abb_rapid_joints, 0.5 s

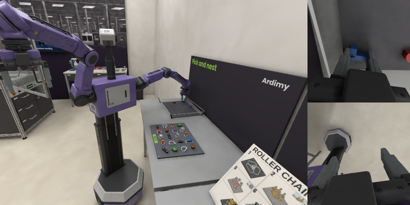R joints 157 -14 -72 77 78 -136 -11, 350 -472 1369, 0 0 -100, 0 -100 0, 94. L joints 148 66 -61 52 25 -69 -104, 181 818 909, 0 0 -100, -66 -75 0, 37. Torso joints 778. Base. Camera 996 -501 1515, -65 65 -39, 70 71 1
T_ROB_R: MoveAbsJ [157.3,-14.1,-71.7,77.1,78.3,-136.0,-10.6], vmax, fine, tool0;
T_ROB_R: g_MoveTo 94.0;
T_ROB_L: MoveAbsJ [148.0,65.8,-60.8,51.7,24.8,-69.3,-103.8], vmax, fine, tool0;
T_ROB_L: g_MoveTo 37.2;
Set_torso [777.7];
Set_base [0.0,0.0,0.0];

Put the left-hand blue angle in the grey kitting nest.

T_ROB_R: MoveAbsJ [157.2,-13.9,-71.7,76.9,78.2,-136.0,-10.7], vmax, fine, tool0;
T_ROB_L: MoveAbsJ [154.1,51.1,-67.6,68.3,27.5,-66.7,-102.1], vmax, fine, tool0;
T_ROB_L: g_MoveTo 0.0;
Set_base [0.0,-0.1,0.0];
